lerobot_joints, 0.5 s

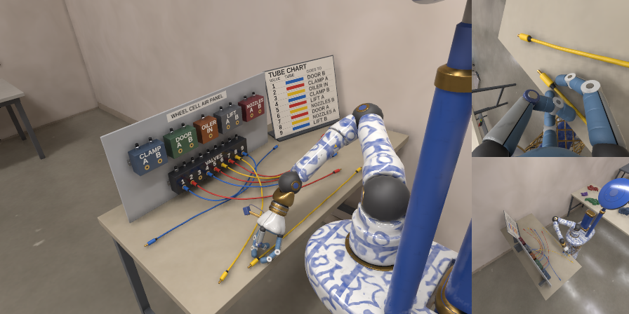R joints 61 77 66 139 101 -25 -28, 345 171 18, -1 67 -74, 1 -74 -67, 28, tips 0 28 102, 17 8 146, -17 8 146. Torso joints 576. Base. Camera -171 672 814, 65 -57 -51, -70 -71 -9
{"j1.pos": 60.6, "j2.pos": 76.7, "j3.pos": 66.2, "j4.pos": 139.3, "j5.pos": 100.9, "j6.pos": -24.7, "j7.pos": -28.1, "grip.pos": 20, "thumb_x.pos": 0.0, "thumb_y.pos": 28.3, "thumb_z.pos": 102.2, "index_x.pos": 17.1, "index_y.pos": 8.4, "index_z.pos": 145.8, "middle_x.pos": -17.3, "middle_y.pos": 8.5, "middle_z.pos": 145.7, "t1.pos": 576.3, "forward.pos": 0.0, "left.pos": 0.0, "turn_left.pos": 0.0}

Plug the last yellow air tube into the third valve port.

{"j1.pos": 60.5, "j2.pos": 76.7, "j3.pos": 66.0, "j4.pos": 139.3, "j5.pos": 100.4, "j6.pos": -24.4, "j7.pos": -27.7, "grip.pos": 2, "thumb_x.pos": 0.0, "thumb_y.pos": 28.2, "thumb_z.pos": 102.2, "index_x.pos": 3.0, "index_y.pos": 2.7, "index_z.pos": 140.9, "middle_x.pos": -4.5, "middle_y.pos": 3.5, "middle_z.pos": 141.2, "t1.pos": 576.0, "forward.pos": -0.1, "left.pos": -0.1, "turn_left.pos": 0.0}
